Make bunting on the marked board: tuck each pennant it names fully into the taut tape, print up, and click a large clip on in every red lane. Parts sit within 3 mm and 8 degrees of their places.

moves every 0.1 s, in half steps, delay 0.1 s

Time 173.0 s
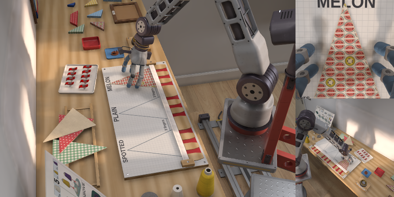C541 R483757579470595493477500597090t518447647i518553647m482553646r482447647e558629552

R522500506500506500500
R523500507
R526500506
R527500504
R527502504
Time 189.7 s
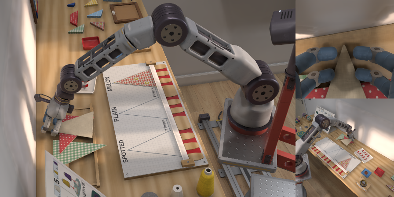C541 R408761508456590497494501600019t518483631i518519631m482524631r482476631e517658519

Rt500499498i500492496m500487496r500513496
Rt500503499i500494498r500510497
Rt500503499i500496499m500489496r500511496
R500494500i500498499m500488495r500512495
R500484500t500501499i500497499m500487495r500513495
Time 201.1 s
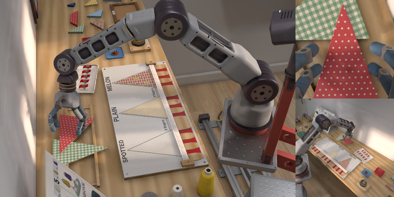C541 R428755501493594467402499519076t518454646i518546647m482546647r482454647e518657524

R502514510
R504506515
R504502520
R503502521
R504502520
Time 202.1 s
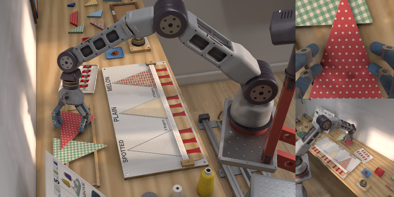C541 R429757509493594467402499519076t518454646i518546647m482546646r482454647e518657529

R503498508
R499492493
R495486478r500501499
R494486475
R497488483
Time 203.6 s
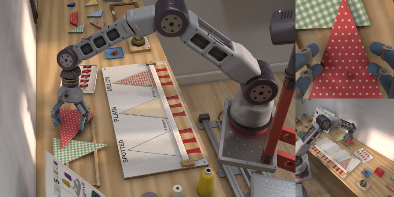C541 R429755509493594467402499519076t518454646i518546647m482546646r482454647e519656528

R503508517
R503510512
R503508508
R501506503
hold
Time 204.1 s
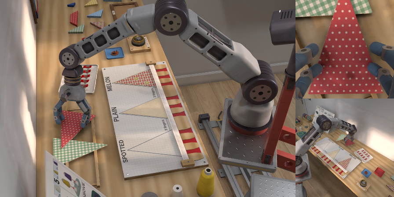C541 R430757513492594467402499519076t518454646i518546647m482546646r482454647e519656531

R500504500
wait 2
Rt500497500i500504500m500504500r500497500
Rt500495500i500505500m500505500r500494500
Rr500493500
Rr500493500
hold
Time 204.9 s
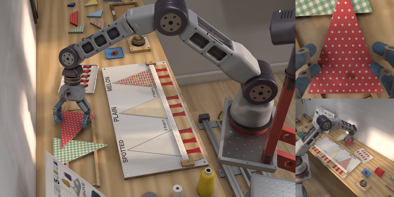C541 R430757513493594467402499519085t518449647i518550647m482550646r482450647e519656531

hold
Rr500501500
Rm500501500r500502500
hold
Rr500502500
hold
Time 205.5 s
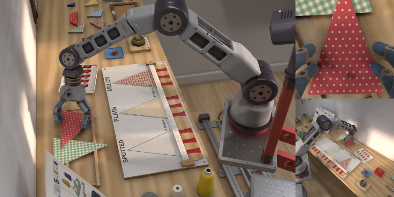C541 R430757513492594467402499519086t518449647i518551647m482551646r482448647e519656531

hold
R497502496
R497504496
R500504504
R503502512
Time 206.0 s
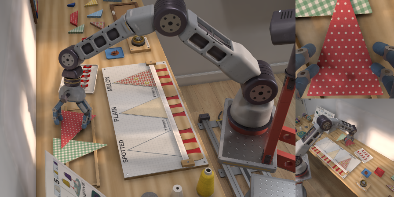C541 R430757513493594467402499519086t518449647i518551647m482551646r482449646e519656530

R503502517
R504502515
R505502513
R502502510
hold
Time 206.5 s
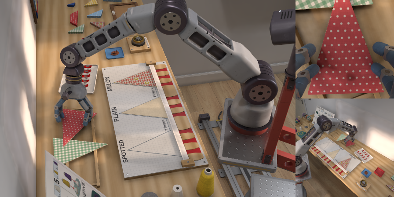C541 R431758517493594467402499519086t518449647i518551647m482551646r482449646e519656532

R499502502
Rr500501501
hold
R499502497t500497500i500503500m500503500r500498501
R497502492
R496498485i500503500r500497500
R496490476
R496484476
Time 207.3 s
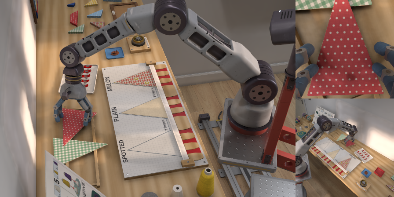C541 R430757516493594467402499519091t518446647i518553647m482554646r482447647e519656532

R496486480
R496490489
hold
hold
hold
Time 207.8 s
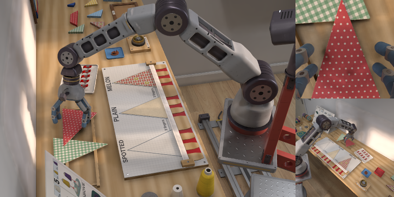C541 R429754511493594467402499519092t518446647i518554647m482554646r482446647e519655530

R500490500t500505500i500498500m500496500r500502500
R498480495t500509500i500494500m500493500r500506500
R495472473498500499500t500511497i500491500m500490499r500509500
R493476450496498498500t500509496i500489496m500489495r500511497
R490488433496498500500t500506495i500489491m500488490r500511492
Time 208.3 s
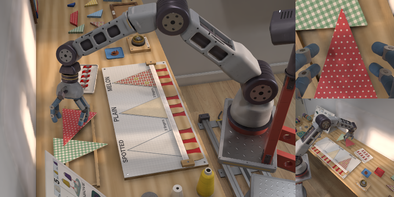C541 R429749506493594466402499518072t518457644i518545646m482544645r482454646e520654527

R488506428496498500500t500504495i500489487m500489487r500511488
R491522440t500506492i500494491m500496493r500510486
R494532462t500504494i500496493m500496493r500504493
R498532481t500503496i500497495r500503495
R500526491
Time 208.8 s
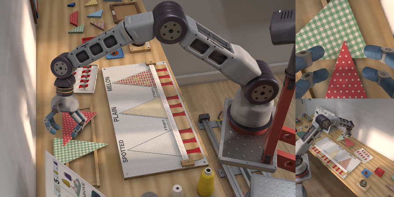C541 R427754493494593464401500517053t518465636i518534633m482533633r482467632e517658522

R499514497t500501497
Rt500503496
Rt500503499i500498499m500497499r500502499
R500500500t500505501i500492497m500491497r500508497
Rt500501499i500501500m500501500r500499500
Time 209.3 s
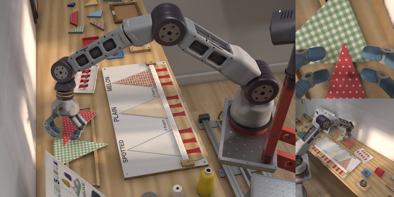C541 R426757492494593464401500517047t518468633i518531630m482531630r482469630e516659521

R500506500m500503501
R500510500
R500516500t500499499i500502501r500498501
R500520500
R500520500
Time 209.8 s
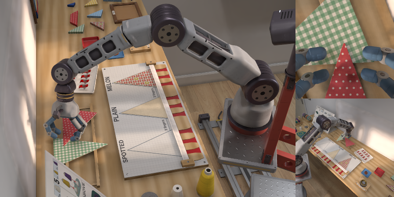C541 R426759492494593464402500517048t518468631i518532630m482532630r482468630e516660521

R500512500
R500506500
hold
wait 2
R500502500t500503500i500496500m500497500r500503500
Rt500507500i500493500m500493500r500507500
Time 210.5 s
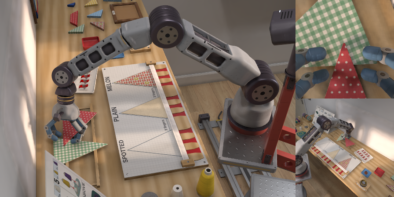C541 R426762492493593464401500517048t518468631i518532631m482532630r482468631e515661521

Rt500510500i500490500m500490500r500510500
Rt500511500i500489500m500488500r500512500
Rt500510500i500489500m500489500r500511500
Rt500497499i500500499m500498498r500502498
Rt500496499i500500498m500496497r500505497
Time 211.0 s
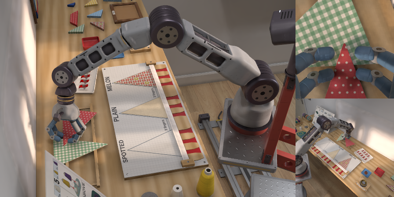C541 R426761492493593464402500517021t518482631i518518631m482523632r482476632e515661521

hold
Rt500499499r500504498
hold
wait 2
R500498500503500499500
R500490500507500499500
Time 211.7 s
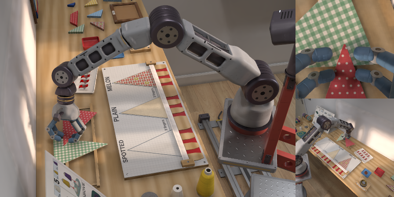C541 R426762492494593465402500517027t518477629i518520629m482523630r482477630e515661521

R499480497514500498500i500499500r500504499
R498470495520500496500m500495498r500505498
R500464496527500495500t500501500i500498499m500495498r500505498
R499462497531500495500t500503500i500497500m500494499r500506499
R499468497529500496500
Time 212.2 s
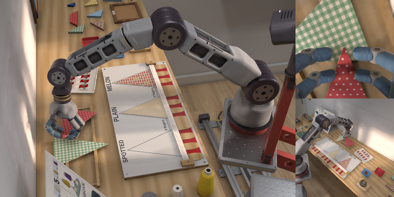C541 R427755492497598482402500517026t518477629i518519628m482522629r482478629e516660517

R499476497524500496500
R499482497520500496500
R499488497512500497500t500502500i500498500m500494498r500506498
Rt500503500i500497500m500493498r500506498
Rt500503499i500496499m500492497r500507497
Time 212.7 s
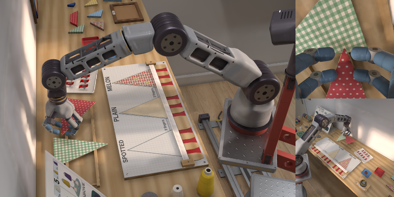C541 R426750492499600499402500518018t518481629i518515629m482520630r482480630e516662511

Rt500504499i500496499m500491497r500509497
Rt500504499i500495498m500490496r500511496
Rt500504499i500495498m500488495r500512495
Rt500503499r500512495
R504500500i500497500m500487495r500513495
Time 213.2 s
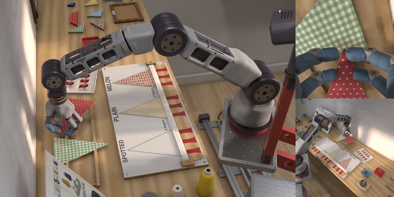C541 R426750492499600499402500518008t518486628i518509627m482519631r482481631e516662511

R512500497500504500500t500502500i500498500m500487495
R528500493500512500500i500498500
R543502489500520500500t500497503i500508504m500503502r500496502
R561502485500532500500
R575504483500546500500
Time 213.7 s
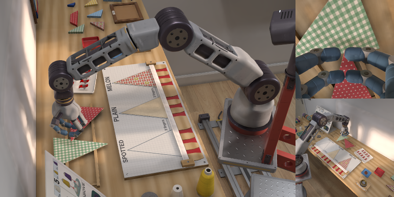C541 R433750491499600499404500528008t518487629i518510628m482510628r482490628e520657510

R580502481497556501500
R577502482497560501500
R576502481498560499500
R575504483500560500500
R577504482499560502500
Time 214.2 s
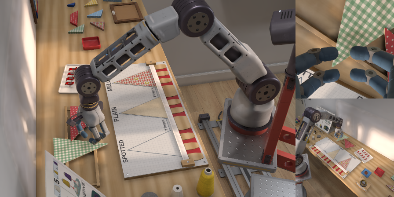C541 R454751486498600498431500573015t518484631i518515631m482515630r482484630e533643509

R580502481499560502500
R579504482498556499500
R574508484498548499500
R561516487500534500500
R544522492499520502500
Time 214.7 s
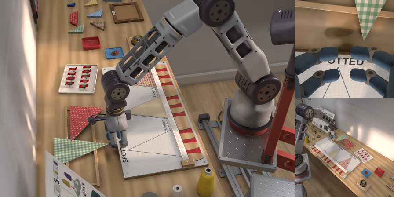C541 R474753481496600499474500597015t518484631i518515631m482515630r482484630e547634508

R529528496499508502500
R521530499499502502500
R515530501499500502500
R510524503
R506516501
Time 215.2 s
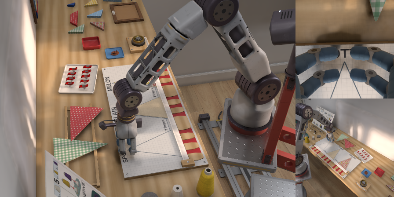C541 R481760480494600499480500598015t518484631i518515631m482515630r482484630e549633507

hold
R500502500
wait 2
Rt500497500i500503500m500504500r500497500
Rt500494500i500507500m500507500r500494500
Rt500491500i500510500m500510500r500491500
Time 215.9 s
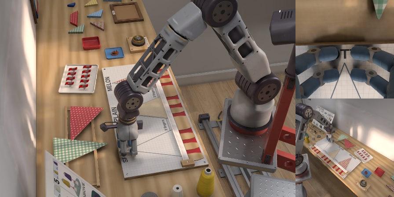C541 R481762480494600498480500598018t518483631i518517631m482517630r482483630e548634506

Rt500489500i500511500m500511500r500489500
Rt500489501i500511500m500511500r500489500
hold
Rt500496501r500495500
hold
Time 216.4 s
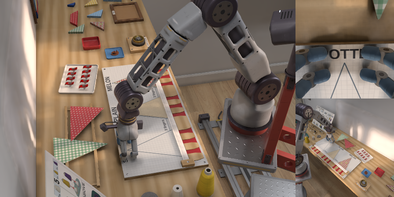C541 R481762480494600498480500598046t518468631i518531631m482531630r482469630e548634506

Rt500500499
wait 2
R497488501
R495474502501496503500
R481456507499482506500
R463444513497464510500
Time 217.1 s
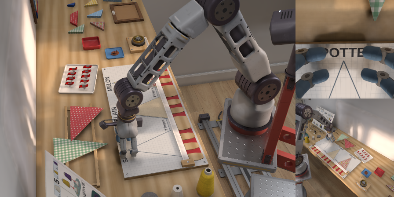C541 R480758481493600499477500597048t518468631i518532631m482532630r482468630e549633507

R441450521494448513500
R426468525493436514500
R416486531490432515500
R414494532489432515500
R412498531486432511500
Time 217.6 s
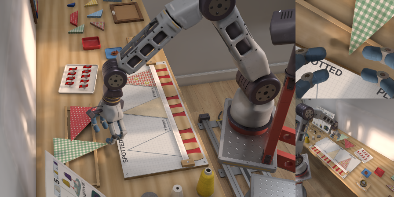C541 R462749487485598485431500573048t518468631i518532631m482532630r482468630e548632513

R410502530484432510500
R409506532484436510500
R409512532488444507500
R424522526491462505500
R445530518494478504500
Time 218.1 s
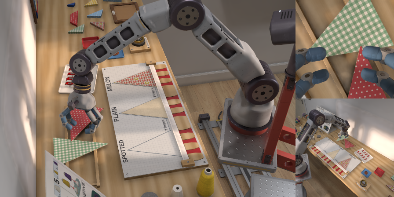C541 R438750494491594466403500525048t518468631i518532631m482532630r482468630e529645521

R466528510
R480524508
R492514503500500500500
hold
hold
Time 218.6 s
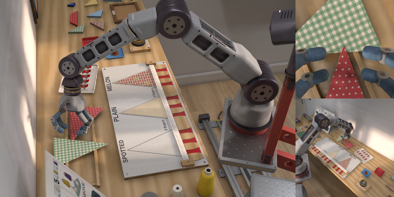C541 R432756497493593463402500518048t518468631i518532631m482532630r482468630e520654524

hold
R501506498
R501512498
R500518500
R500520500
R500518500
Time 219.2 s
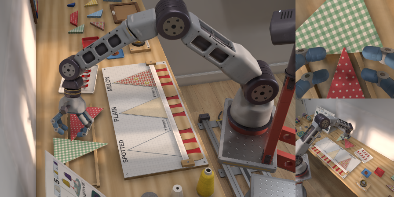C541 R432758496493593463402500518048t518468631i518532631m482532630r482468630e519655524

R500514500
R500508500
hold
hold
R504500500500498500500
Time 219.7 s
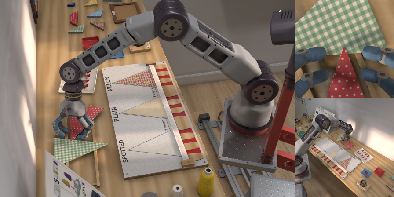C541 R432761496493593463402500519048t518468631i518532631m482532630r482468630e518656523

R509500500500496500500
R516500499500494500500
R521500499498490499500
R523500498497488501500
R522500500499488502500
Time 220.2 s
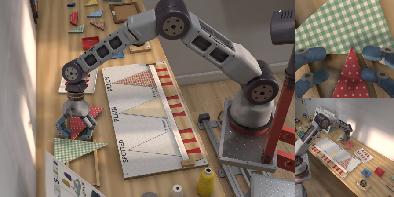C541 R436761496495592462401499512048t518468631i518532631m482532630r482468630e520655524

R518500500500490500500
R511502501498492499500
R506502501
R502500501500498500500
hold
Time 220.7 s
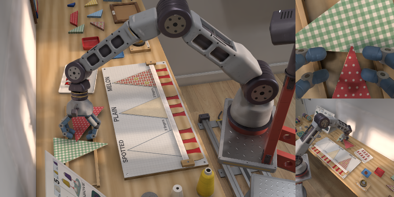C541 R439761496497592461400499506048t518468631i518532631m482532630r482468630e521654524

hold
R496502498502502496500t500501500i500498500m500499500r500502500
R492502498503502495500t500505500i500495500m500495500r500505500
R487504498503504495500t500508500i500491500m500492500r500509500
R489502499500504496500t500510500i500489500m500489500r500511500
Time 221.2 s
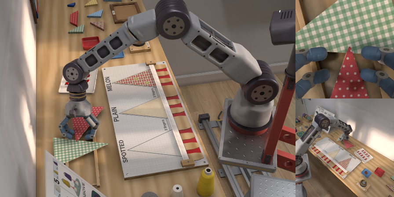C541 R438762496499593463400502507040t518472631i518528631m482528630r482472630e519656523

Rt500511500i500488500m500488500r500512500
R497500501501500498500t500509500i500493500m500490500r500510500
Rt500506500i500495500m500501500r500499500
Rt500493499i500499499m500498498r500503498
Rt500494499i500496498m500495497r500507496
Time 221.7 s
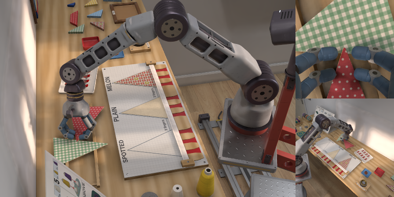C541 R437762496500593463400504508018t518483631i518517631m482522631r482478631e518657523

Rt500495499m500494498
Ri500497498
Ri500498499m500493498r500507498
R500496500502500501500t500501499i500498499r500507497
R501490498508500502500t500502499i500498499m500492497r500508497
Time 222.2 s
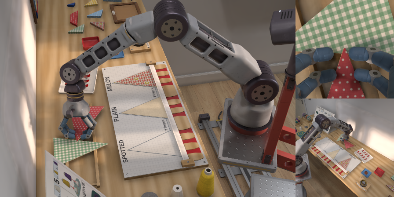C541 R437762496500593463400503508020t518478630i518513628m482521630r482480630e518657523

R501480498514500502500i500497499m500491497r500509497
R499472497521500503500t500502499i500497498m500490496r500509496
R500464496528498502500r500509496
R501464494533498500500t500499500i500501500m500493497r500507497
R499466497531500499500t500497501i500504502m500496498r500504498
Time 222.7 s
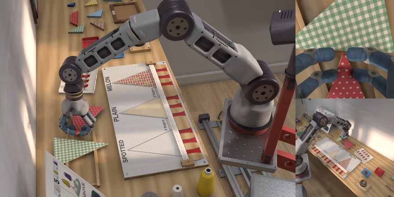C541 R437754496499599484400500507014t518480628i518510626m482519630r482481630e522652517

R498474499527502500500
R499482497518500500500
R501488498512500499500
hold
hold
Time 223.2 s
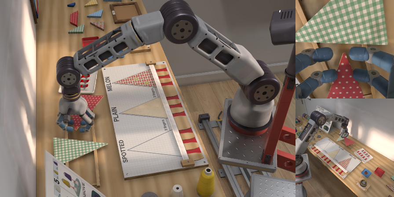C541 R437750496499600499400499508021t518477629i518514628m482519630r482481630e524652513

hold
R500500500
hold
hold
hold
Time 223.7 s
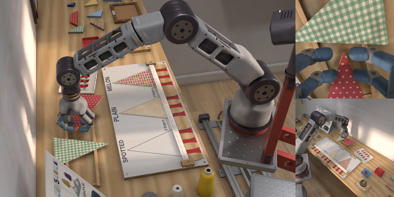C541 R437750496499600499400499508021t518477629i518514628m482519630r482481630e524652513

hold
hold
R508500497500504500500
R517502493500510500500
R531502486500520500500
